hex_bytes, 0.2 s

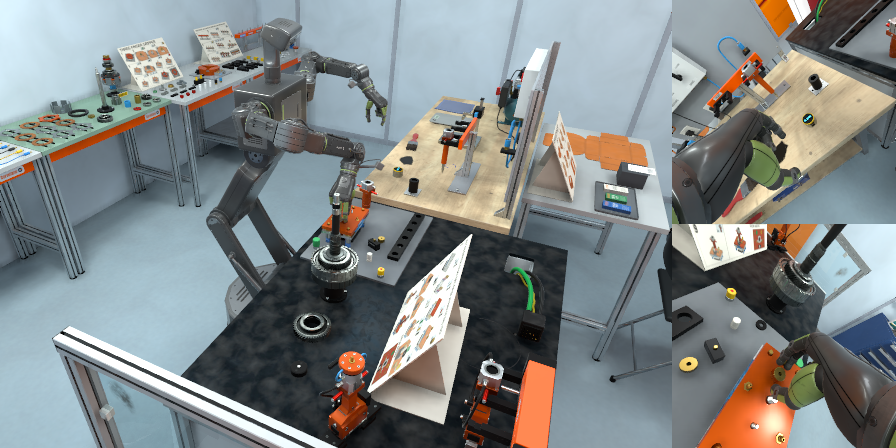R 57 873 1426, 0 100 0, -35 0 -94, 30, tips 15 24 124, 24 70 125, 7 70 125, -10 41 60, -22 40 54. L 201 768 2072, 0 100 0, -84 0 54, 34, tips 15 -13 124, 15 -80 125, 6 -43 74, -10 -40 66, -21 -39 60. Base. Camera 1834, 2 54 84, 100 -3 0

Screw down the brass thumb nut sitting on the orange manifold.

7F880A7FD8018012DAB168008008008008008008008008008007FF8178048038288078047FC800800800A5D800800800800800800800800800800800800800800800800800800
